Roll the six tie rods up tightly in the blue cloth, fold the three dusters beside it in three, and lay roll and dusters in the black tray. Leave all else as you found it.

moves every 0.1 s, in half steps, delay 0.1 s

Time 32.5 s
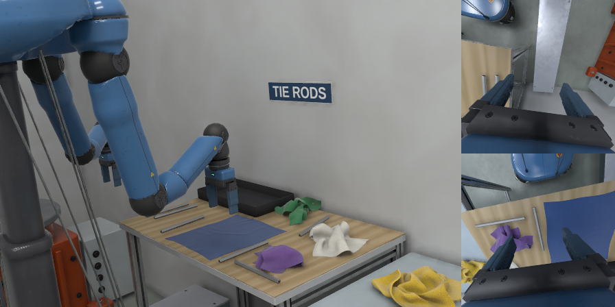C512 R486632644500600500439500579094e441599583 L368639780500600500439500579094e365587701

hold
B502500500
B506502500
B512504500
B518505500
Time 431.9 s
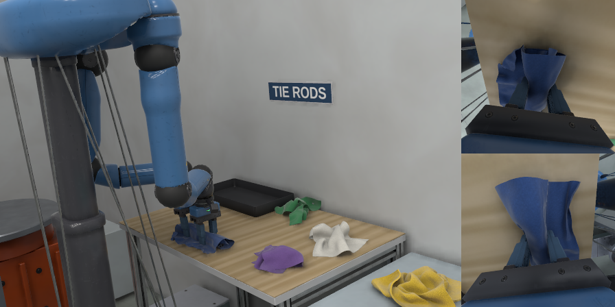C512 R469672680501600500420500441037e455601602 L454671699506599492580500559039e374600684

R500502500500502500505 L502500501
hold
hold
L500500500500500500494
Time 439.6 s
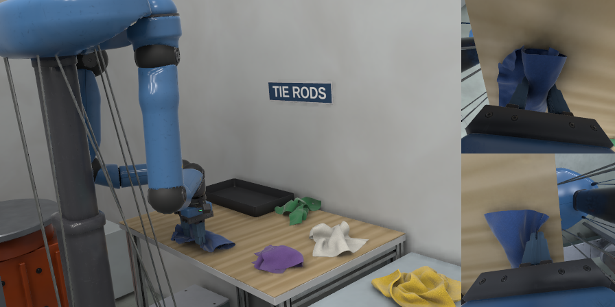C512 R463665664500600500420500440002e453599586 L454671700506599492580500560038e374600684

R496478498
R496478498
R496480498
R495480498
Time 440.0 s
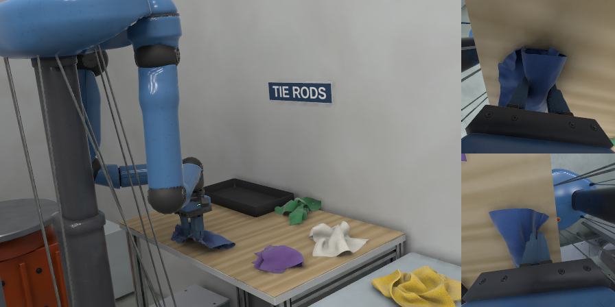C512 R462660664500600500420500440002e453599585 L454671700506599492580500560038e374600684

R495480498
R496480498
R496482498
hold
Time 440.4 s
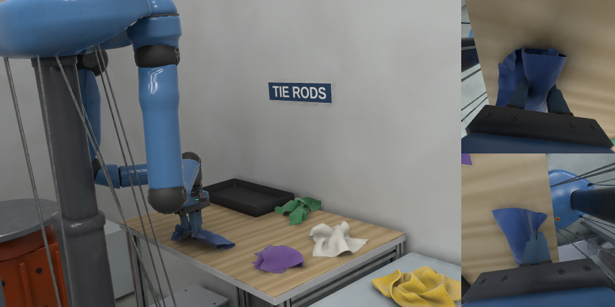C512 R461656664500600500420500440002e453599584 L454671700506599492580500560038e374600684

R498498499
hold
hold
R495500496496500505500
R489502491491500509500
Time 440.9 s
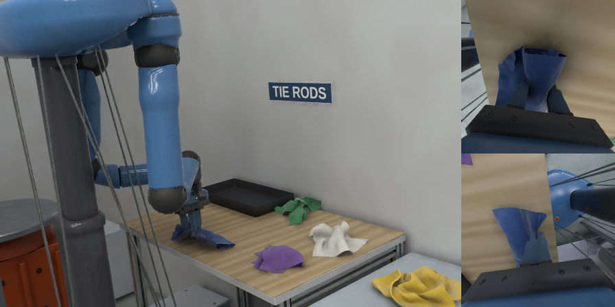C512 R461655664500600500420500440002e453599584 L454671700506599492580500560038e374600684

R487504490491500511500
R486502492492500512500
R486502492493500510500
R487502490491500509500
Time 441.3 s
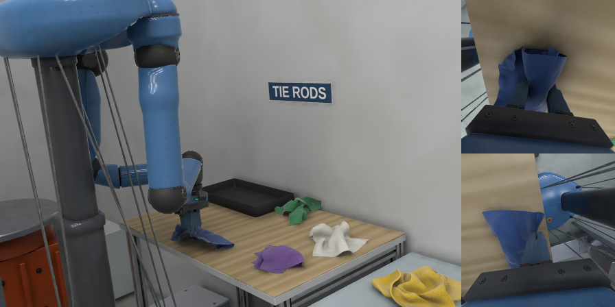C512 R458656661491599493420489440002e453599586 L454671700506599492580500560038e374600684

R487502490491500511500
R487502490491500511500
R492502494
hold
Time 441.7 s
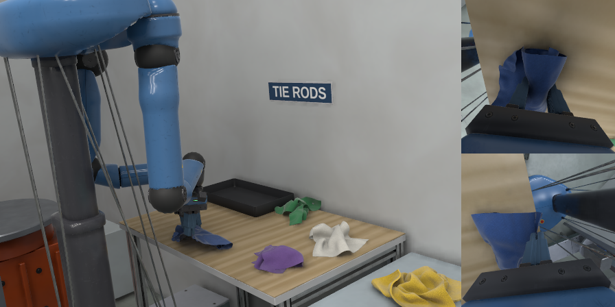C512 R455656660484598487421480441002e453600588 L454671700506599492580500560038e374600684

hold
hold
R494504493496498505500
R489508491493500510500
R489514491494500508500
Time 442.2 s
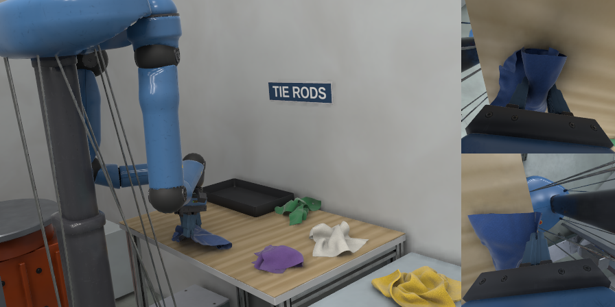C512 R454657659482597485422477441002e453600588 L454671699506599492580500560038e374600684

R492518492496500505500
R496522494
R499524497
R499526497
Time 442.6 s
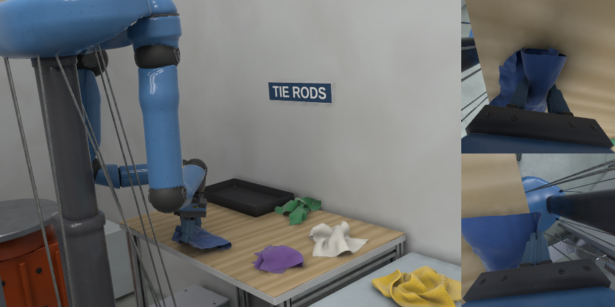C512 R453662657479596483423473443002e453600589 L454671700506599492580500560038e374600684

R501524498
R501524498
R501524498500500500516
R500514500
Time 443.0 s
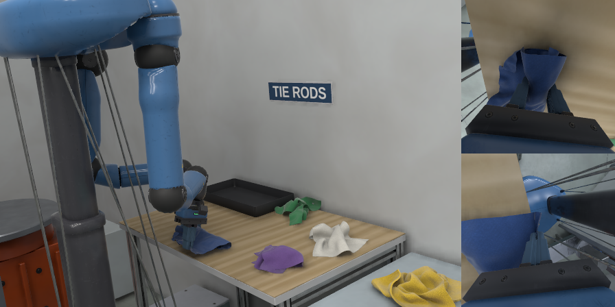C512 R453667657479596483423473442002e453600589 L454671700506599492580500560038e374600684

hold
hold
hold
hold
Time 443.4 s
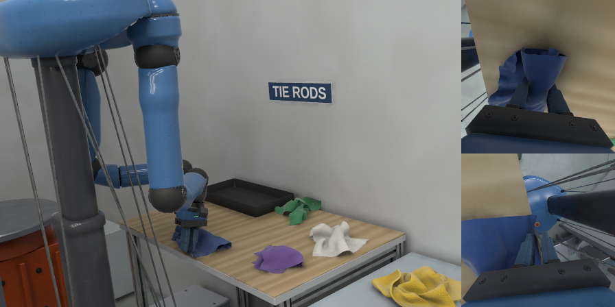C512 R453668657479596483423473442018e453600589 L454671700506599492580500560038e374600684

hold
R500500500
hold
hold
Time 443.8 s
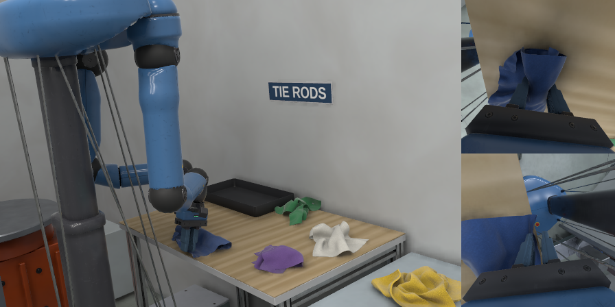C512 R453669657479596483423473442018e453600589 L454671700506599492580500560038e374600684

hold
R504482502503500497503
R505466502506500492508
R508458506507500490500
R515458511509500489509
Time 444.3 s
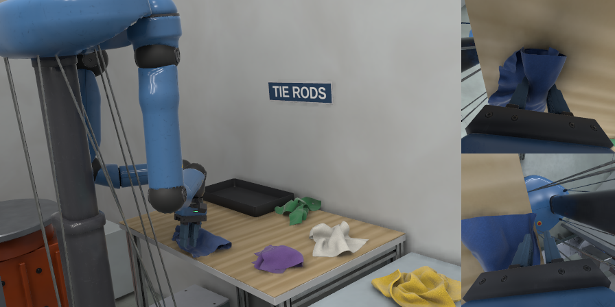C512 R454664657483597486422478442026e453600587 L454671700506599492580500560038e374600684

R529470519509500489500
R542486529508500488508
R547494536507500490500
R547498536507500490507
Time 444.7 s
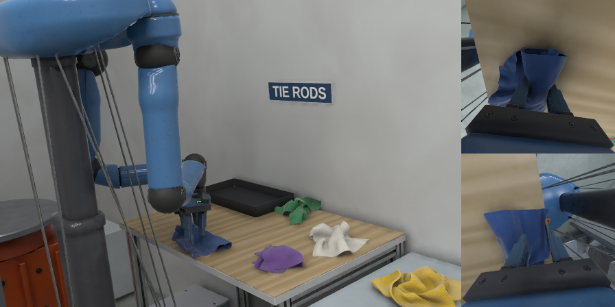C512 R461658663491599493421488440042e453600588 L454671700506599492580500560038e374600684

R549498537507500490500
R548498535507500490505
R540502529506500492500
R530510522505500494500
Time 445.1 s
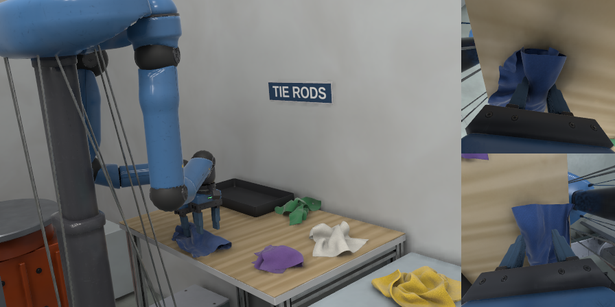C512 R471658670498600497420497440054e453601594 L454671700506599492580500560038e374600684

R516518514504500495500
R505522504
R500514500
R500504500
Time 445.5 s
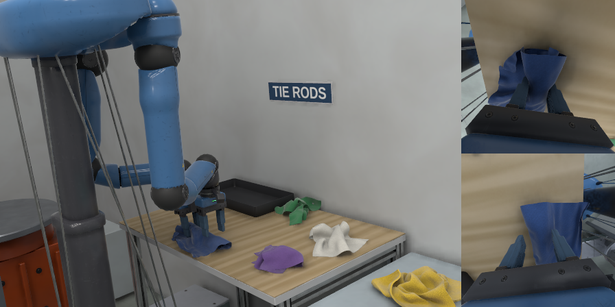C512 R474662673500600500420500440054e453601596 L454671700506599492580500560038e374600684

hold
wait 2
R498508499
R498518499500500500503
R497520501
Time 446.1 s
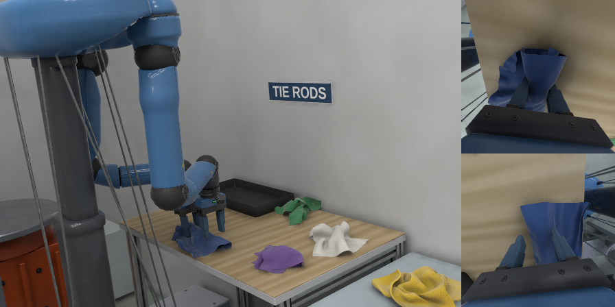C512 R474663673500600500420500440054e453601596 L454671700506599492580500560038e374600684

R497518501
R497518501
R498516499
R500514500
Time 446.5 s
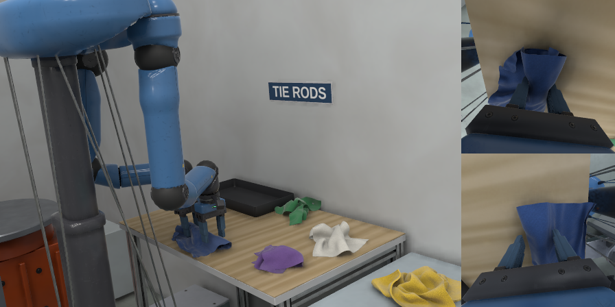C512 R474667673500600500420500440057e453601596 L454671700506599492580500560038e374600684

R500512500
hold
hold
hold
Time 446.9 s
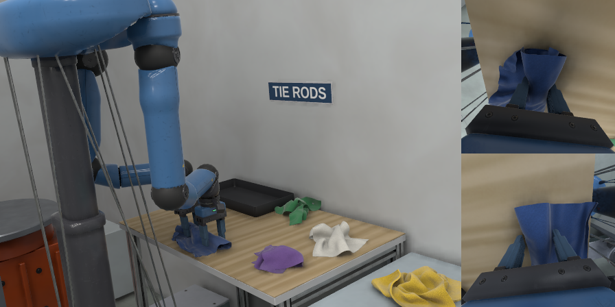C512 R474670673500600500420500440057e453601596 L454671700506599492580500560038e374600684

R500504500
R500508500
R500508500
R500508500
hold
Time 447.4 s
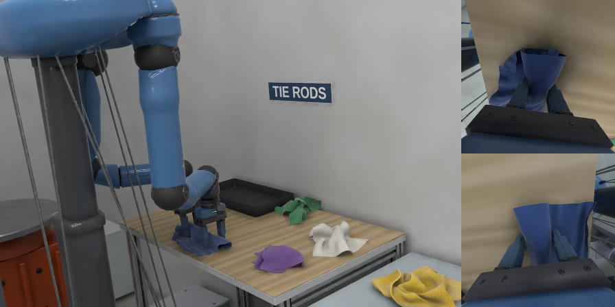C512 R474671673500600500420500440057e454601596 L454671700506599492580500560038e374600684

hold
R500500500500500500495
hold
hold
hold
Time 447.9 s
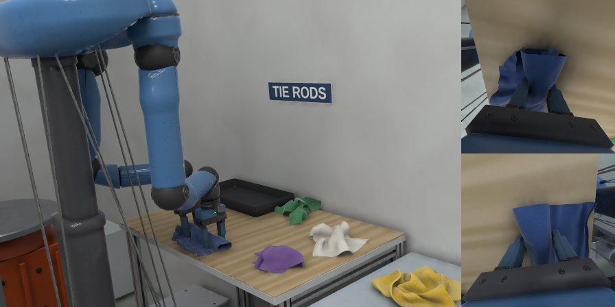C512 R474672673500600500420500440057e454601597 L454671700506599492580500560038e374600684

R500498500500500500495
R500498500500500500494
R500500500
hold
R500500500500500500495
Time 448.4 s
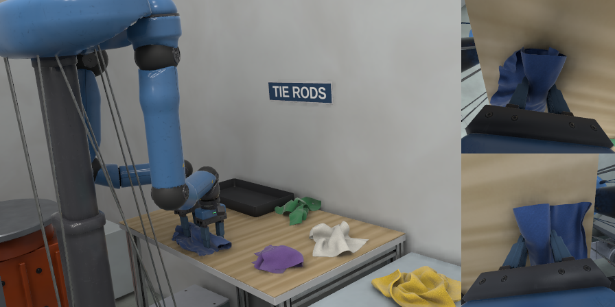C512 R474672673500600500420500440046e454601597 L454671700506599492580500560038e374600684

hold
R500500500500500500495
hold
R500500500500500500495
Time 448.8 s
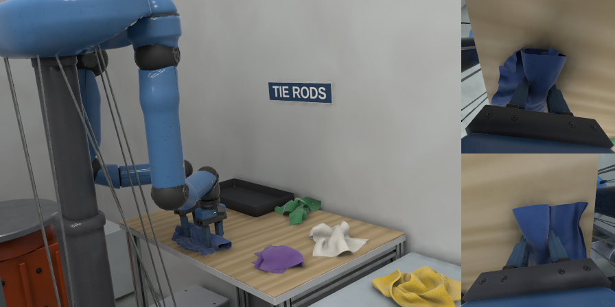C512 R474672673500600500420500440038e454601597 L454671700506599492580500560037e374600684

hold
R500500500500500500495
hold
hold
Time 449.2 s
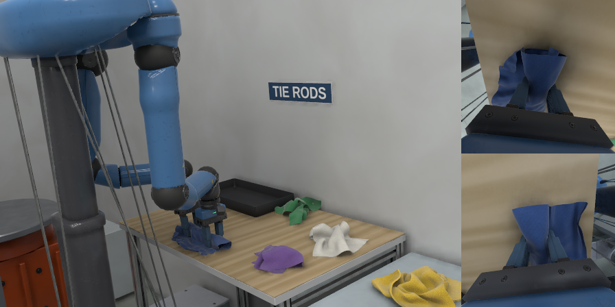C512 R474672673500600500420500441038e454601597 L454671700506599492580500560037e374600684

hold
hold
hold
hold
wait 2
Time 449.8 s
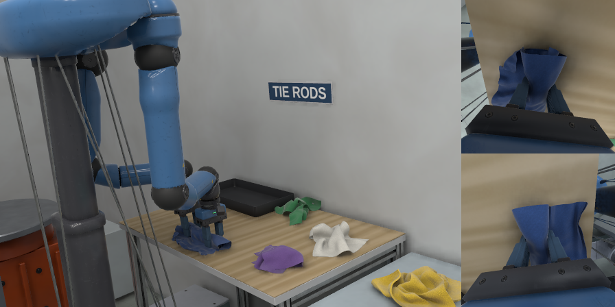C512 R474672673501600500420500441038e454601597 L454671700506599492580500560037e374600684

hold
hold
hold
hold
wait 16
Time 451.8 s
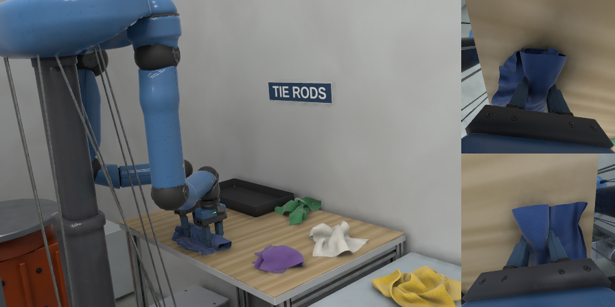C512 R474672673501600500420500441037e454601597 L454671700506599492580500560037e374600684

hold
hold
hold
hold
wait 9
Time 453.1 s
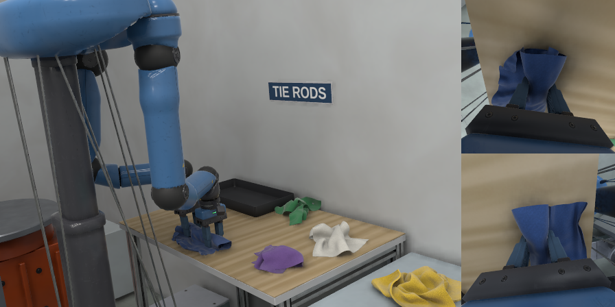C512 R474672673501600500420500441037e454601597 L454671700506599492580500560037e374600684

hold
hold
hold
hold
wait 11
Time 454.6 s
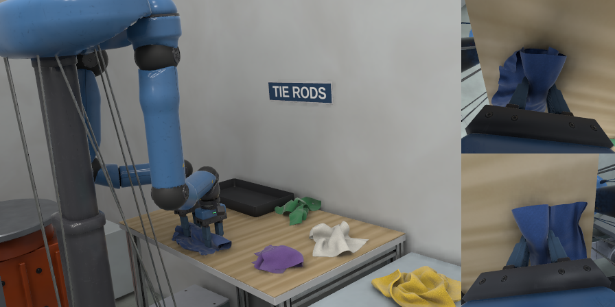C512 R474672673501600500420500441037e454601597 L454671700506599492580500560037e374600684

hold
hold
hold
hold
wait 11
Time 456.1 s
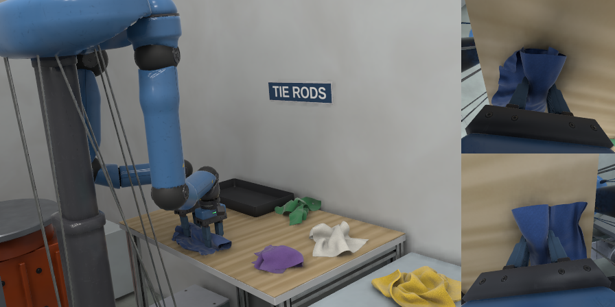C512 R474672673500600500420500441037e454601597 L454671700506599492580500560037e374600684

hold
hold
hold
hold
hold
hold
hold
R498500499500498500505
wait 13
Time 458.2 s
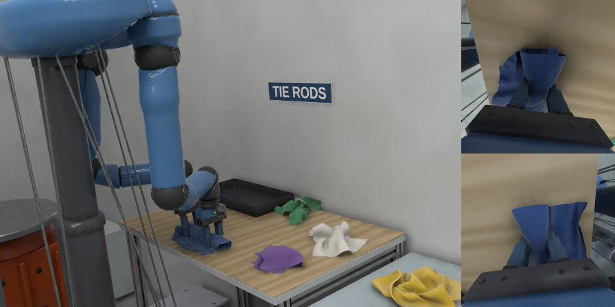C512 R474672673501600500420500440037e453601596 L454671700506599492580500559037e374600684

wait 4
R500500500
R500496500 L502496501
R500490500 L502490501
R500486500 L502486501
R500486500 L500486500
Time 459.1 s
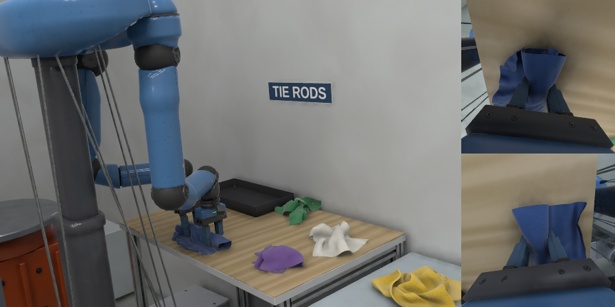C512 R474671673501600500420500440037e453601596 L454670700506599492580500559037e374600684

R500486500 L500486500
R500486500 L500486500
hold
hold
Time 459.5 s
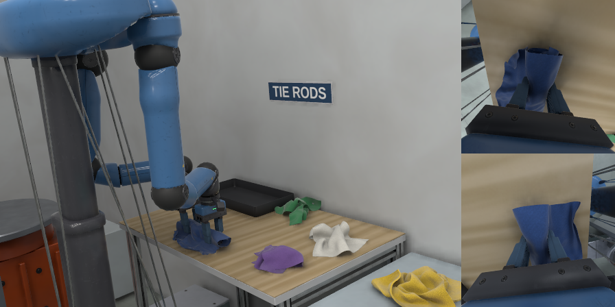C512 R474668673501600500420500440037e453601596 L454667700506599492580500560037e374600684

hold
R498482510 L500482511
R495466522 L497466521
R494458528500500500505 L497458527500500500504
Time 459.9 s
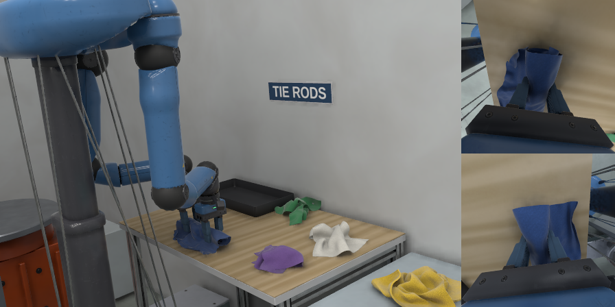C512 R474666674501600500420500440037e454601597 L454666701506599492580500560037e374600684

R495456531 L495460531
R495460535 L495462535
R496474529 L496474529
R498490514 L498490514
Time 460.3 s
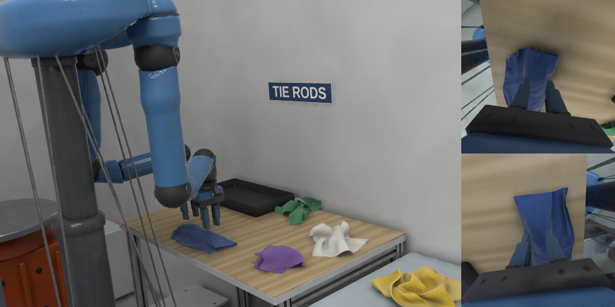C512 R473657681501600500420501440032e455601603 L453657707507599491580500559031e375600683

hold
hold
R499508497500500500516 L489508486502500501500
R498516499500498500534 L477516472504500502500
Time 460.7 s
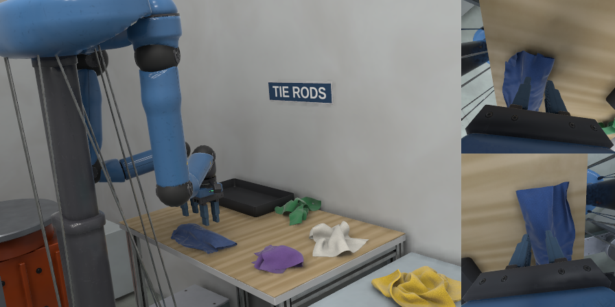C512 R472656683501600500420500440032e456601605 L453655709506599492580500559031e376600682

R500520500 L470520465505500504500
R500520500500500500540 L466524463506500505500
R500520500500500500538 L465526460506500505500
R498520499500498500527 L467524461506498505500
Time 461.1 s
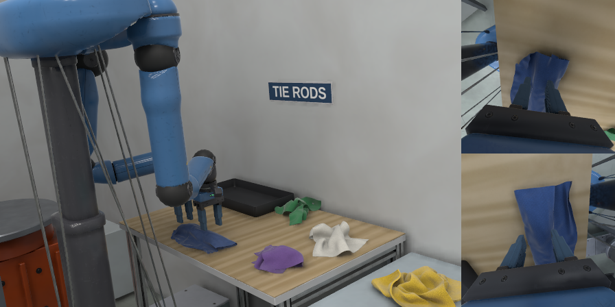C512 R472660683500600500420500440059e456601604 L447660702503600495580500559031e368599682

R500518500 L471524467505498504500
R500516500 L478524475504500502500
R500514500 L488522484502500501500
R500514500 L492520492
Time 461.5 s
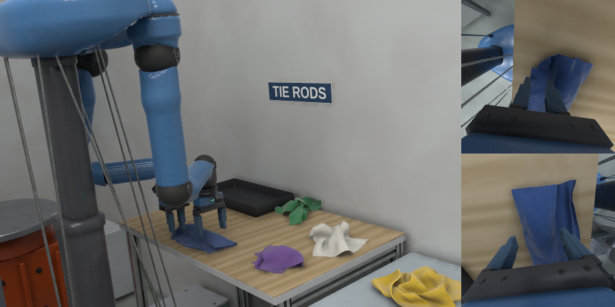C512 R472664682500600500421500439086e456601605 L441665695501600500580499560031e362597685

R500516500 L497520497
R500514500 L499520497
R500514500 L500520500
R500514500 L500518500
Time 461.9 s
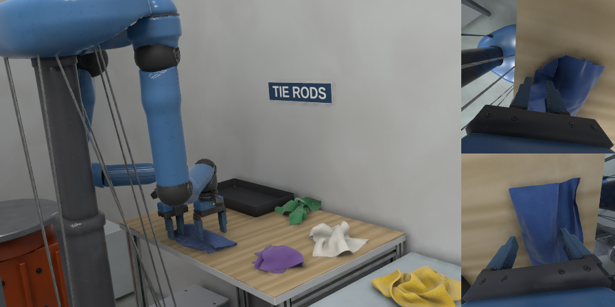C512 R472668683500600500421500439086e456601605 L440670694500600500580500560031e361597685

R500508500 L500510500
L500504500500500500494
hold
L502504501
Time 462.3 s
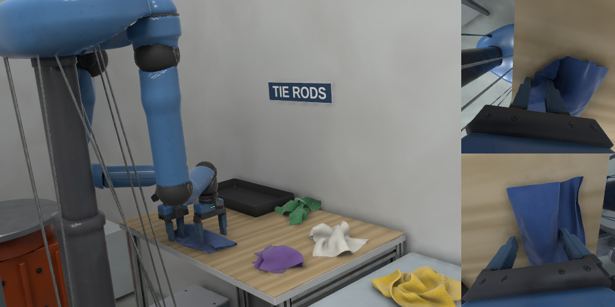C512 R472670682501600500421500439086e456601605 L440672694501600500580499560031e362597685

L504504502
L503504503499500502495
L503504503
L503504503500500500495
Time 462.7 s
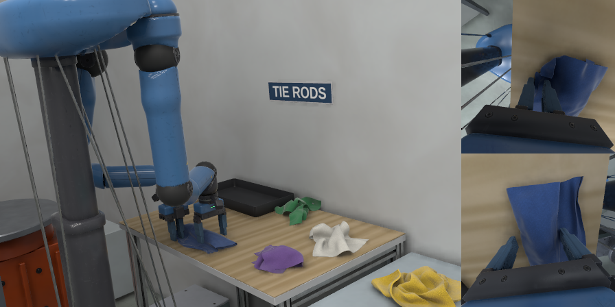C512 R472670682501600500421500439086e456601605 L441672694500600500580500560019e362597685

L503504503
L503504503499500502496
L503504503
L503504503500500500497
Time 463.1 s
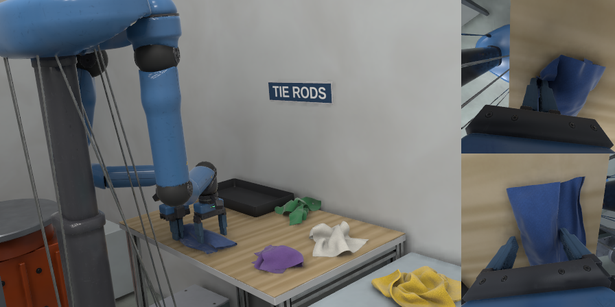C512 R472670682501600500421500439086e456601605 L441672694501600500580499560010e363597685

L503504503
L503504503500500500497
L505504504
hold
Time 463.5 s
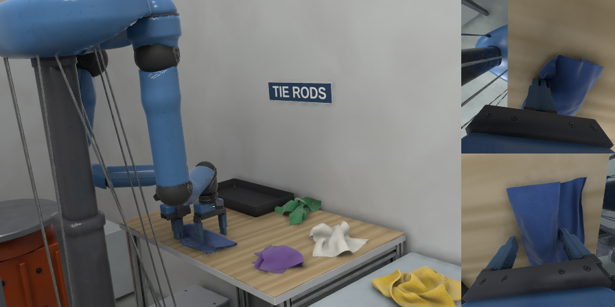C512 R472670682501600500421500439086e456601605 L442672695500600500580500560002e364598685

L502504501
hold
L502504501500500500505
hold
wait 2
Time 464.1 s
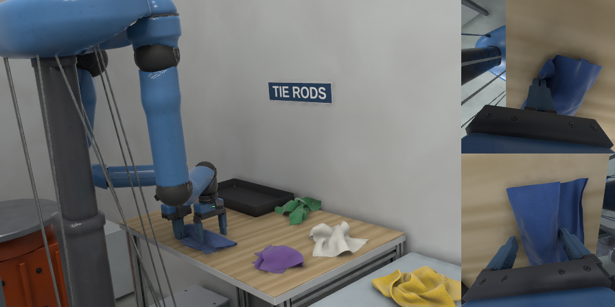C512 R472670682501600500421500439086e456601605 L442672695500600500580500560002e365598685

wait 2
R502504501 L500494500
R502508501 L499484502
R500510500 L499478502
R500508500502500501494 L500474500
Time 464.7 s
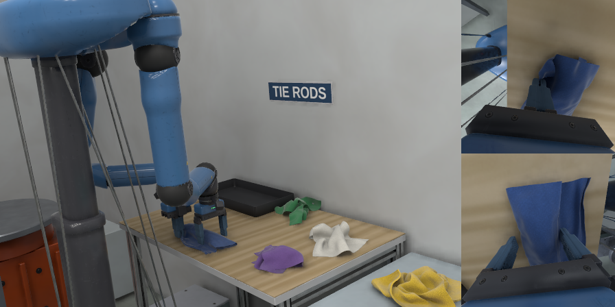C512 R472671683500600500421500439086e456601605 L442670696500600500580500560002e364598685

R498504499 L500474500
R496502498 L500476500
R495500498 L500476500
R495500496500500500495 L500478500
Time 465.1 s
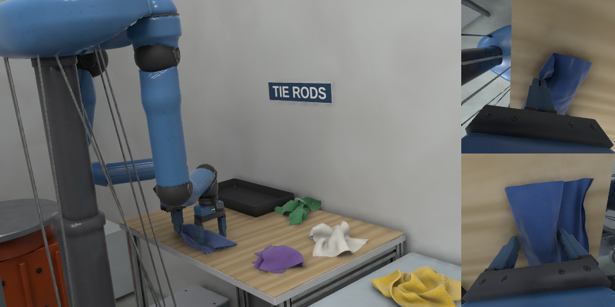C512 R472672682500600501421500439080e456601605 L442664696500600500580500560002e363597684

R497500497 L499486502
R497500497500500500495
R497500497 L500500500
R495500496500500500495
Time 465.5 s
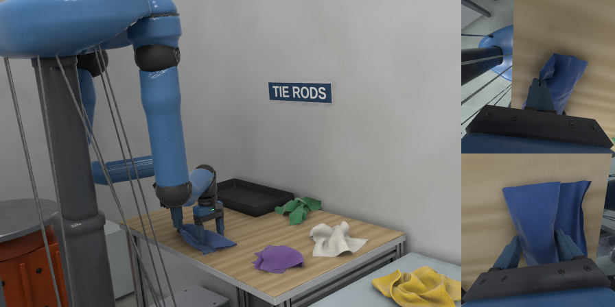C512 R471672682500600501421501439069e455601604 L442662696500600500580500560002e363597684

hold
R496500498497500501496
R495500498
R495500498500500500495
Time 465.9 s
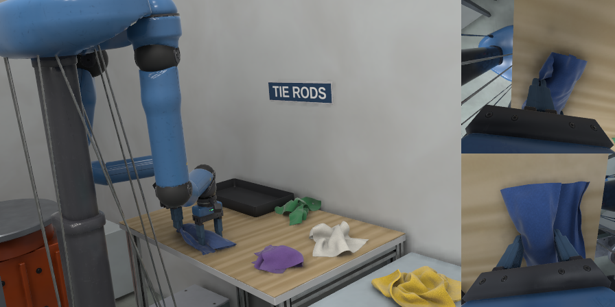C512 R470672681500600500421500439061e455601604 L442662696500600500580500560002e363597684

R497500497
hold
R498500499
R498500499500500500496
